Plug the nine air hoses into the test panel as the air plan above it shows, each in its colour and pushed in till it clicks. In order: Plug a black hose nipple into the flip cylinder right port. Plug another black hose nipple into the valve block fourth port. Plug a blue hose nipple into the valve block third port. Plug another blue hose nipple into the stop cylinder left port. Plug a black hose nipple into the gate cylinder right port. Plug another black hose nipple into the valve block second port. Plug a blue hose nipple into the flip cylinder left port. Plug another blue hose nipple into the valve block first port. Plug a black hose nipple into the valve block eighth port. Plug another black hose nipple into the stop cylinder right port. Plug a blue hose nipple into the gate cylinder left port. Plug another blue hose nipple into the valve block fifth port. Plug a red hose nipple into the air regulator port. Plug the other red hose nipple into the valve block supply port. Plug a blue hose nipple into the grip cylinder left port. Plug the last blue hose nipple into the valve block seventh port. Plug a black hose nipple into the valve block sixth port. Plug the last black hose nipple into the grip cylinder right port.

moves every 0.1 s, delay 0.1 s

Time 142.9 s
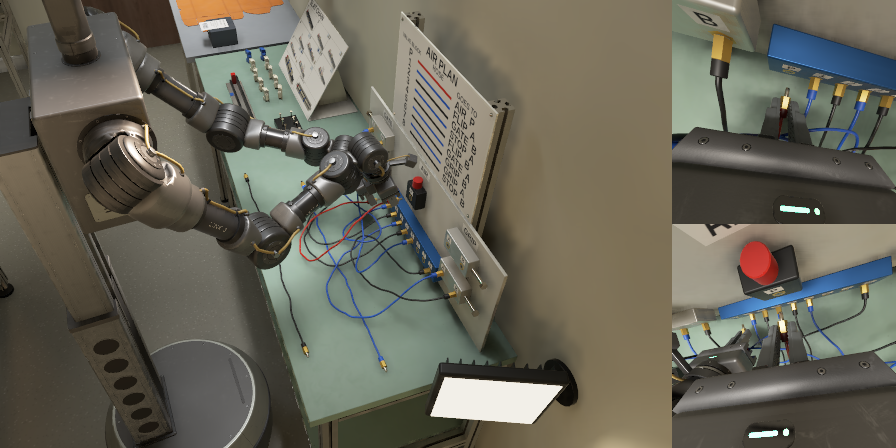C545 R536753521535591524531513406012e458731465 L525784554539591514533500406012e428723558

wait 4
R504500501 L502500501
R507500501501499500500 L505500503
R511500502 L508500505500501500500
R511500503 L509501506
R511500503 L510500505
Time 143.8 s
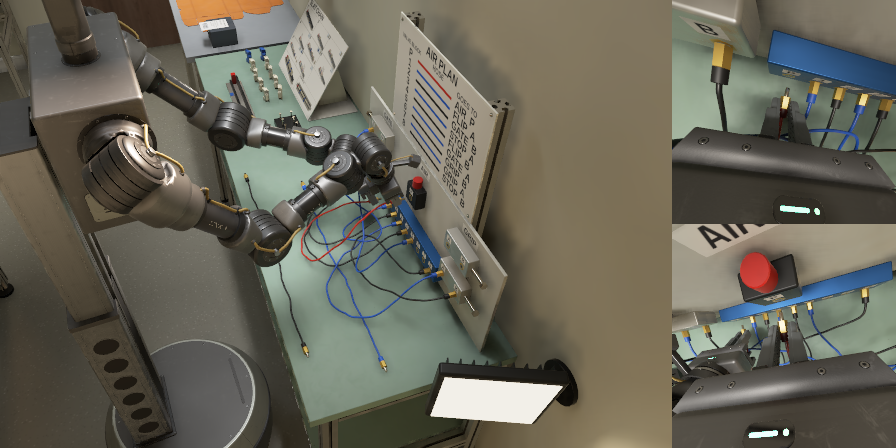C545 R538753521534590525532514406012e459730466 L526784555538591513533500406012e429721558

R509499503 L509500504
R508500502500500499500 L508499503500500499500
R508500502 L508499503
R509500504 L509499503500500498500
R509500504501501499500 L510499503
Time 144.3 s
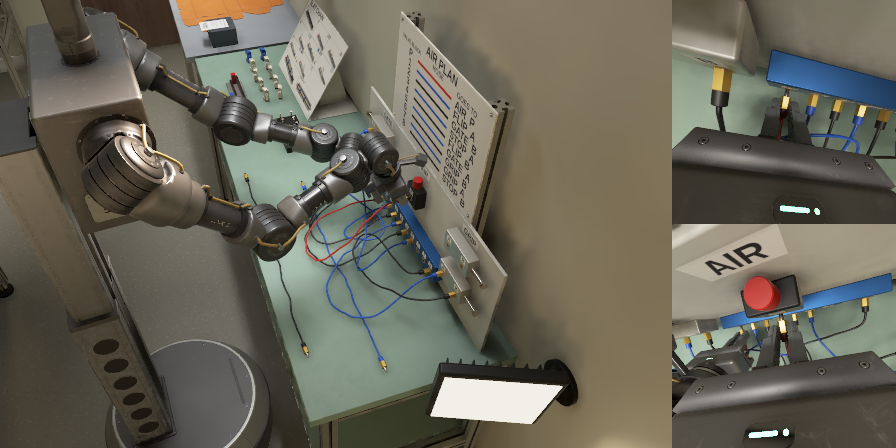C545 R542753522535590525532514406012e462727468 L530784557539591513532500405012e434716557

R508500503
hold
L506500502
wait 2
R508500503 L508500503
R511500503501500498500 L510500504500500498500
